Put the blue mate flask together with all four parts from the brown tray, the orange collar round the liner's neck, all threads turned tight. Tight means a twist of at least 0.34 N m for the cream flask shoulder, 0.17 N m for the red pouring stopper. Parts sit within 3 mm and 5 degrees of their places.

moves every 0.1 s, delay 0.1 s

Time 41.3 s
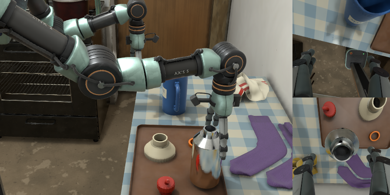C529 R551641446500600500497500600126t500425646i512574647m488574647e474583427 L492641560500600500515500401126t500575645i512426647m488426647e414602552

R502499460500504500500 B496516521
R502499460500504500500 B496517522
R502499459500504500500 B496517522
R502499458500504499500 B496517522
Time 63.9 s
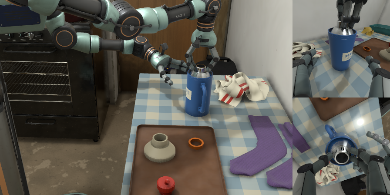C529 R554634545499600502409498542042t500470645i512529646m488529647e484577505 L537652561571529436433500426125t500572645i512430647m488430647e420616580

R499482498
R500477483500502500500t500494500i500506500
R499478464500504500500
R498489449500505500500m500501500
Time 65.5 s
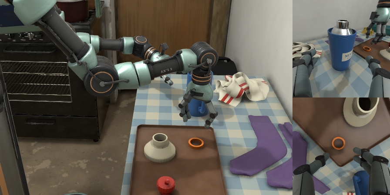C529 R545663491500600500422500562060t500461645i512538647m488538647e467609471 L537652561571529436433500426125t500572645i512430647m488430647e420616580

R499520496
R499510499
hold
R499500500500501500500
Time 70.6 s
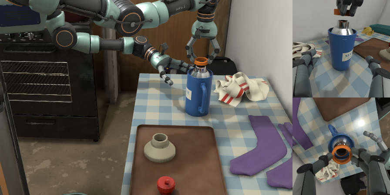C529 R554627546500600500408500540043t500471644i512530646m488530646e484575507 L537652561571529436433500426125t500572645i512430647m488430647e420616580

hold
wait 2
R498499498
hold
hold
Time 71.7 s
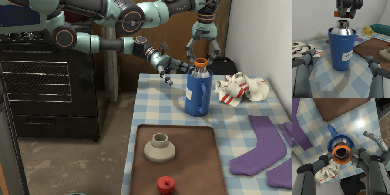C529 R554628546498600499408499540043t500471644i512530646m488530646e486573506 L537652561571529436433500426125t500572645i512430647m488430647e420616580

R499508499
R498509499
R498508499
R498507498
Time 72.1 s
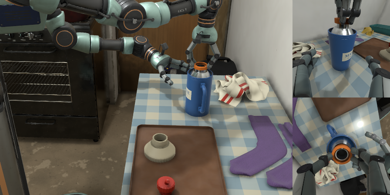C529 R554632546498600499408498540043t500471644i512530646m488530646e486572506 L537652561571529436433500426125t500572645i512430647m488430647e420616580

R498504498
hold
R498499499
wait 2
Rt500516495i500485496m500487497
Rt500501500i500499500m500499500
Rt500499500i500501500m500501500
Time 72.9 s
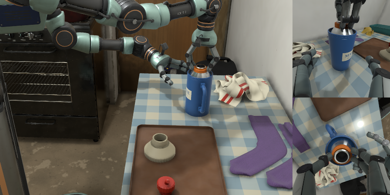C529 R554634546498600499408498540045t500469645i512531647m488531646e486573506 L537652561571529436433500426125t500572645i512430647m488430647e420616580

Rt500498500i500503500m500503500
Rt500497500i500503500m500504500
Rt500496500i500504500m500505500
Rt500495500
Rm500502500
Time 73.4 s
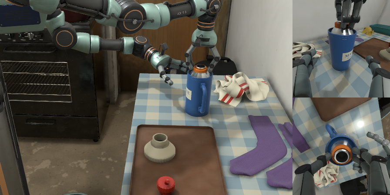C529 R554634546498600499408498540054t500464645i512535647m488536646e486573506 L537652561571529436433500426125t500572645i512430647m488430647e420616580

Rt500498501
hold
R498494499t500495500i500505500m500505500 L502501498500501500500
R498484498t500496500 L506504495500502500500
R499478489 L511506491500502500500
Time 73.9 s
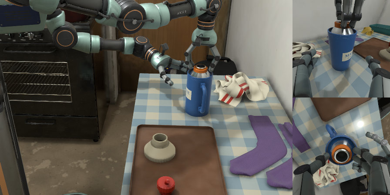C529 R554632546498600499408499540063t500459645i512539647m488539646e486573506 L538653560570529435432500427125t500572645i512430647m488430647e422616581

R499477473500502500500 L514508487
R498483458500503500500t500499500 L516507484501501500500
R496493447500504500500 L516506482
R494506443500504500500 L515505483
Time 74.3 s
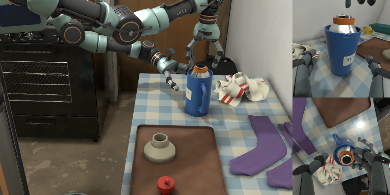C529 R553625531498600499410499543066t500458645i512541647m488541646e483584500 L545656555569529434431500428125t500572645i512430647m488430647e431612579

R491518445500504500500 L515506483
R486525451500504500500 L515506485
R480531455500504500500 L513505487
R476533460500504500500 L509503490t500492500i500507500m500507500
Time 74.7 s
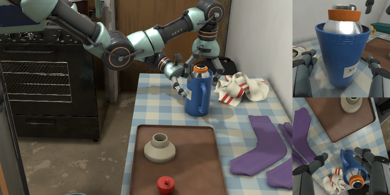C529 R550633512499600500412499548066t500458645i512541647m488541646e478595490 L551659549569529434431500428125t500572645i512430647m488430647e438608579

R470533463500504500500 Lt500486500i500512500m500512500
R465532465500504499500 Li500512500m500512500
R461528467499503499500 Lt500492500i500511500m500511500
R459523468500503500500 Lt500496500i500512500m500512500
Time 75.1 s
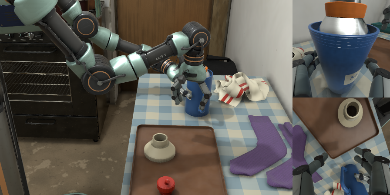C529 R535648496500600500415500553066t500458645i512541647m488541646e461612475 L553660547569529434431501428097t500558645i512443647m488443647e442604578

R458519467500504500500 Lt500496500i500505500m500505500
R458516467500504500500 Li500499500m500499500
R463511471500503500500 Lt500494502i500506501m500507501
R469509476500503500500 Lt500481502i500519500m500519500
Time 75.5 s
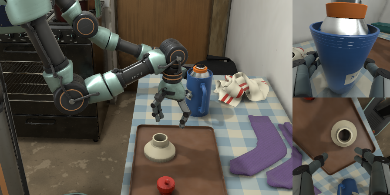C529 R518655482501600500418500557066t500458645i512541647m488541646e444618461 L553660547569530434431500428092t500556645i512447647m488447647e442604579

R482509486 Lt500467499i500530498m500530498
R492508494 Lt500467498i500528498m500528498
R497505499 Lt500463495i500531496m500531496
R498502500 Li500530496
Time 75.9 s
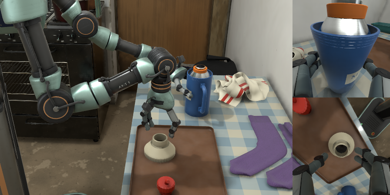C529 R513659479501600500419500559066t500458645i512541647m488541646e439619455 L553659547569530434431500428089t500555646i512450647m488450647e443604579

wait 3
Lt500465496i500529497m500529497
hold
R500499501 Lt500466497i500528497m500528497
R500499502
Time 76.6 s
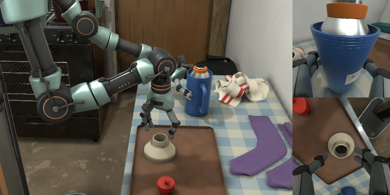C529 R513659479500600500419500559066t500458645i512541647m488541646e439619456 L553660547569530434431500428089t500555646i512450647m488450647e442604578

Lt500467497i500527497m500527497
Li500526497
Lt500468497
hold
R499503500
R499509499
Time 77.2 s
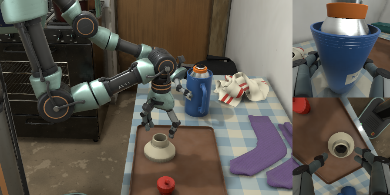C529 R514659479500600500419500559066t500458645i512541647m488541646e439619456 L553660547569530434431500428089t500556645i512450647m488450647e442604578

R499514499 Lt500469498i500525498m500526498
R500516500t500503500i500497500m500497500
R500515500t500505500i500495500m500495500
R499512500t500502500i500499500m500499500
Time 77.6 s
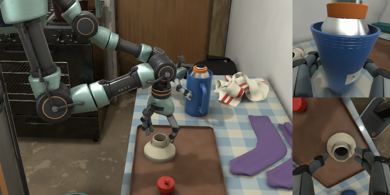C529 R514665479500600500419500559064t500459645i512540647m488540646e438619456 L553660547569530434431501428089t500556645i512450647m488450647e442604578

R498506500t500511498i500492499m500491499
R498502500t500503500i500498500m500498500
Rt500512498i500490499m500490499
Rt500501501i500498501m500499501
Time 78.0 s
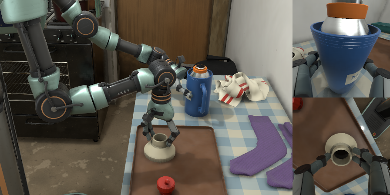C529 R514668479500600500419500559051t500466645i512534646m488534646e437619457 L553660547569530434431501428089t500556645i512450647m488450647e442604578

Rt500504501i500491501m500491501
Rt500498501i500496500m500501501
Ri500495500
Rt500510497i500494498m500494498
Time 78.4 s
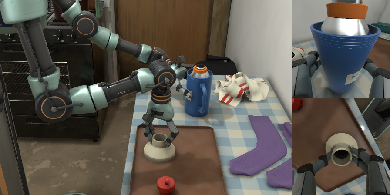C529 R514668479500600500419500559045t500468645i512529647m488531647e437619457 L553660547569530434431501428089t500556645i512450647m488450647e442604579

Rt500524493i500485496m500482496
Rt500534487i500476492m500474492
Rt500532487i500475491
Rt500532487i500473491m500474492
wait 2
R499489501
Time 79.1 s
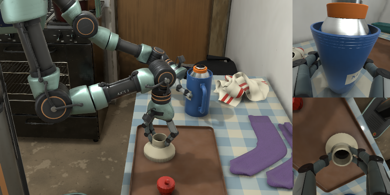C529 R514668479500600500419500559039t500472645i512528646m488528646e437619456 L553660547569530434431501428089t500556645i512450647m488450647e442604579

R502479503500499500500
R516476513500494500500
R532478523500490500500
R541477528500488500500
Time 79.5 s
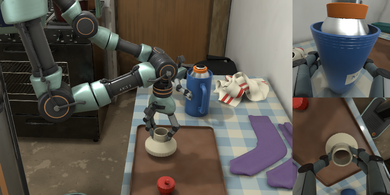C529 R516662481500600500417500556039t500472645i512528646m488528646e441619459 L553660547569530434431501428089t500556645i512450647m488450647e442604579

R544474527500487500500
R543470524500486500500
R541467522500486500500
R539464521500487499500
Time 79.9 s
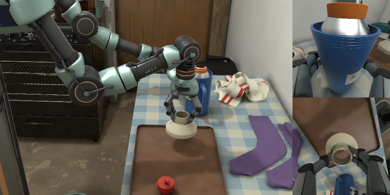C529 R537650492500600500407499537039t500472645i512528646m488528646e464610473 L553660547569530434431500428089t500556645i512450647m488450647e442604578

R537461522500487499500
R534459523500487499500
R531457526500487499500
R525458531500487500500
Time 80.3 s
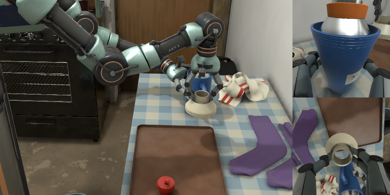C529 R552634502500600500402500519039t500472645i512528646m488528646e480596482 L553660547569530434431500428089t500556645i512450647m488450647e442604578

R519460536500487500500
R511465543500486499500
R503471548500486499500
R495480553500487500500
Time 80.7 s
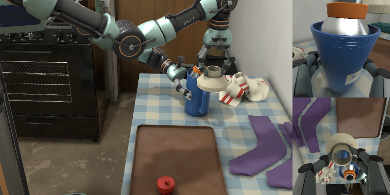C529 R560619518500600500400500499039t500472645i512528646m488528646e488582494 L553660547569530434431500428089t500556645i512450647m488450647e442604578

R490489553500488500500
R487496549500488499500
R486500541501490499500
R489502528501493499500
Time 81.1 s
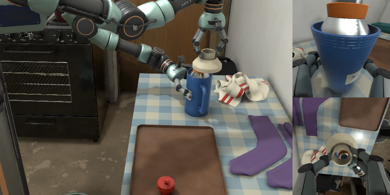C529 R556615539500600500402500481039t500472645i512528646m488528646e486575505 L553660547569530434431500428089t500556645i512450647m488450647e442604578

R492502518501495500500
R495501509
R497500503
hold
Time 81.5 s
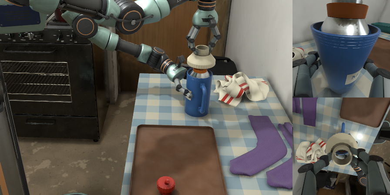C529 R554616546500600500403500476039t500472645i512528646m488528646e485573507 L553660547569530434431500428089t500556645i512450647m488450647e442604578

hold
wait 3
R498499499
hold
R498499499
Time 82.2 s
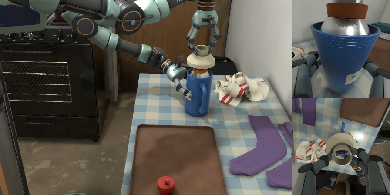C529 R553616546500600501403500476039t500472645i512528646m488528646e485574507 L553660547569530434431500428089t500556645i512450647m488450647e442604578

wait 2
R499506499
R499514500500500501500
R498521499
R498522499
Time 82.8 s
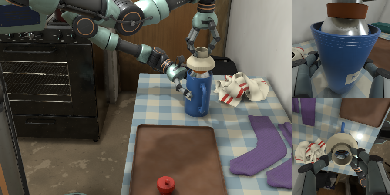C529 R553620546499600501403499476039t500472645i512528646m488528646e485574507 L553660547569530434431500428089t500556645i512450647m488450647e442604578

R498519499
R499513500
hold
hold
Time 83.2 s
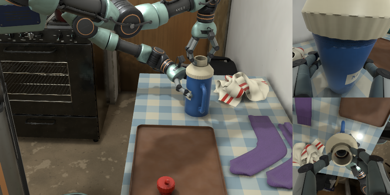C529 R554627546499600501403500476039t500472645i512528646m488528646e484576506 L553660547569530434431500428089t500556645i512450647m488450647e442604578

hold
R498501499500511500500
R498501499500524500500
R498501499500539500500
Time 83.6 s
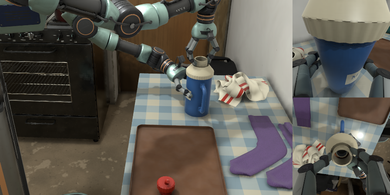C529 R554627546500600501400500491039t500472645i512528646m488528646e484576506 L553660547569530434431501428089t500556645i512450647m488450647e442604578

R498501499500551500500
R497501499500558500500
R497501499500560500500
R497501500500560500500
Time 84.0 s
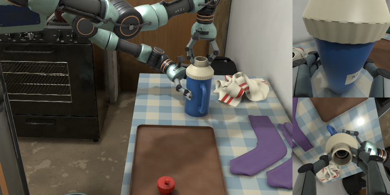C529 R553628545500600501421500562039t500472645i512528646m488528646e483577506 L553660547569530434431500428089t500556645i512450647m488450647e442604578

R498501500500560500500
R498501500500559500500
R498501500500556500500
R498501500500556500500
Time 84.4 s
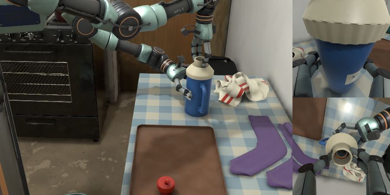C529 R553628545501600501492500600039t500472645i512528646m488528646e483578506 L553660547569530434431500428089t500556645i512450647m488450647e442604579

R498501500500556500500
R498501501500556499500
R498501501500556499500
R499501501500555500500
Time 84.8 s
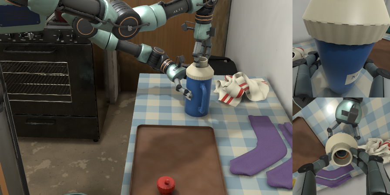C529 R553628546502600500557499582039t500472645i512528646m488528646e483578507 L553660547569530434431500428089t500556645i512450647m488450647e442604579

R499501500500556500500
R499501500500556500500
R499501500500556500500
R499501500500557500500
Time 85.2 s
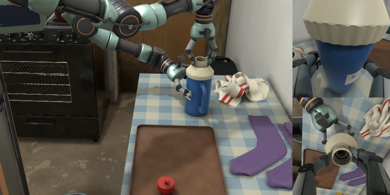C529 R553628546500600499600500508039t500472645i512528646m488528646e483576507 L553660547569530434431500428089t500556645i512450647m488450647e442604579

R499501500500556500500
R500501500500555500500
R500501499500556500500
R500501499500557499500
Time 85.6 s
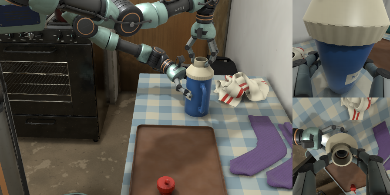C529 R553628546499600499576500435039t500472645i512528646m488528646e484575507 L553660547569530434431500428089t500556645i512450647m488450647e442604579

R499501499500556499500
R499501499500556500500
R499501498500557500500
R499501498500557500500
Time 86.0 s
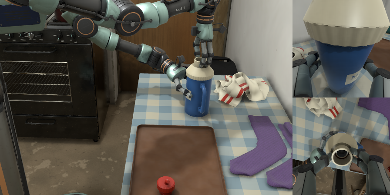C529 R553628546499600499507499400039t500472645i512528646m488528646e485574507 L553660547569530434431500428089t500556645i512450647m488450647e442604579

R499501498500556500500
R499501498500557500500
R499501498500552500500t500525491i500480494m500480494
R498501498500535500500t500509498i500493499m500493499
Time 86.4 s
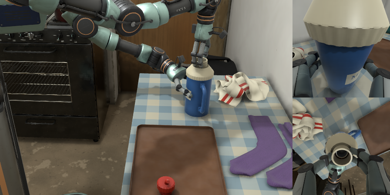C529 R554628546499600500436499423039t500472645i512528646m488528646e485575506 L553660547569530434431500428089t500556645i512450647m488450647e442604578

R498501499500515500500t500499500i500501500m500501500
Rt500498500i500502500m500502500
Rt500497500i500503500m500503500
Rt500496500i500504500m500504500
R498500499t500494500i500507500m500506500
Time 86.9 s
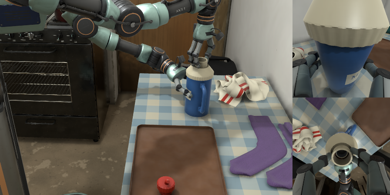C529 R554629546499600500426499432046t500468645i512530646m488532646e485575506 L553660547569530434431500428089t500556645i512450647m488450647e442604579

Ri500508500m500506500
Rm500503500
Ri500502500m500501500
R499499499500496500500i500499500m500499500
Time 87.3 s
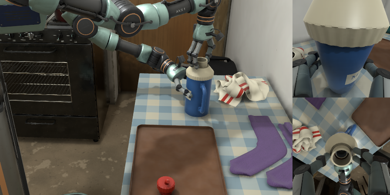C529 R553629546499600500426499432056t500463645i512537646m488536646e485575506 L553660547569530434431500428089t500556645i512450647m488450647e442604578

R499499499500478500500
R499498500500458500500
R498498500500446500500
R498498500500445500500
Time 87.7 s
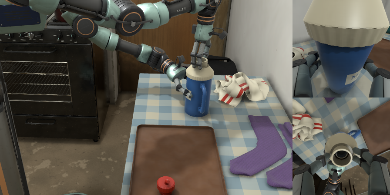C529 R553629546498600499468499405056t500463645i512536646m488536646e485574507 L553660547569530434431500428089t500556645i512450647m488450647e442604578

R498499499500444500500
R498499499501444500500
R497499499501444500500
R497499499500445500500
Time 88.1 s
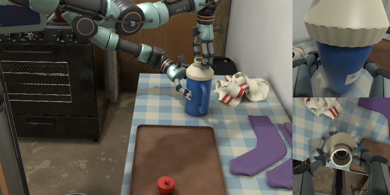C529 R553629546499600499546500411056t500463645i512536646m488536646e484575507 L553660547569530434431500428089t500556645i512450647m488450647e442604578

R498499499500444500500
R498499499500443500500
R498499499500444500500
R497499499500444500500
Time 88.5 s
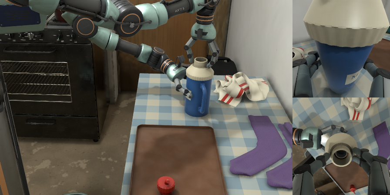C529 R553629546500600498592500461056t500463645i512536646m488536646e484575507 L553660547569530434431500428089t500556645i512450647m488450647e442604578

R498498499500444500500
R498499498500445500500
R499499498500444500500
R499499498500444500500
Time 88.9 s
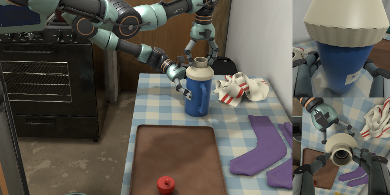C529 R553629546501600499592500539056t500463645i512536646m488536646e483577507 L553660547569530434431500428089t500556645i512450647m488450647e442604578

R499498499500444500500
R499499499500445500500
R499499499500445500500
R499499499500443500500
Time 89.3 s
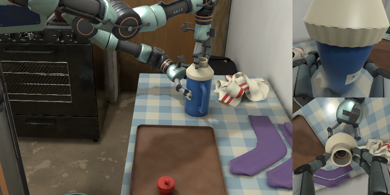C529 R553629546502600500527500596056t500463645i512536646m488536646e483578507 L553660547569530434431500428089t500556645i512450647m488450647e442604578

R499499499500445500500
R500499499500444500500
R500498499500443500500
R499498499500444500500
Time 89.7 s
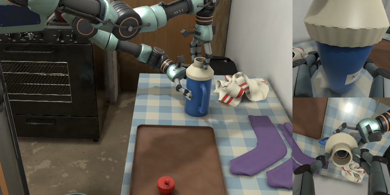C529 R553629546501600501450500587056t500463645i512536646m488536646e483578506 L553660547569530434431500428089t500556645i512450647m488450647e442604578

R499499500500443500500
R499499500500447500500
R499499499500466500500
hold
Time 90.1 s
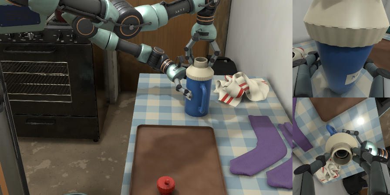C529 R554628546500600501406499535056t500463645i512536646m488536646e484577506 L553660547569530434431500428089t500556645i512450647m488450647e442604578

R498499499500498500500
hold
Rt500504500i500496500m500496500
Rt500512500i500488500m500488500
Rt500502500i500498500m500498500
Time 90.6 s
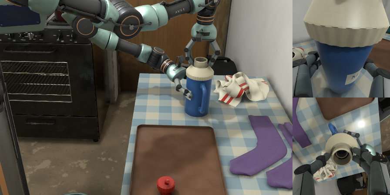C529 R553628546500600501406499533048t500467645i512532646m488532647e484577506 L553660547569530434431500428089t500556645i512450647m488450647e442604578

Rt500513497i500490498m500490498
Rt500524492i500482495m500482495
Rt500532487i500475492m500475492
R499499500500504500500
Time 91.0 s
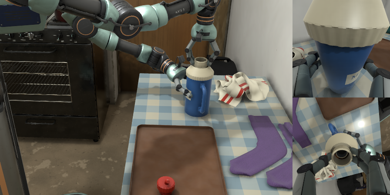C529 R553629546500600501406499534041t500471645i512529646m488529646e484577506 L553660547569530434431500428089t500556645i512450647m488450647e442604578

R498499499500522500500t500532487i500475492m500474492 Li500524497m500525498
R498499499500542500500t500531487
R498499499500553499500
R498499499500555499500
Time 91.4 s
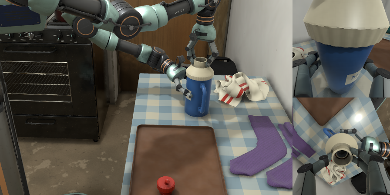C529 R553629545500600501433499574040t500472644i512528646m488529646e483577506 L553660547569530434431500428089t500556645i512450647m488450647e442604578

R498499499500556500500
R498499500500557500500 Lt500470498i500523498
R498499500500556500500 Lm500524498
R498499500500556500500
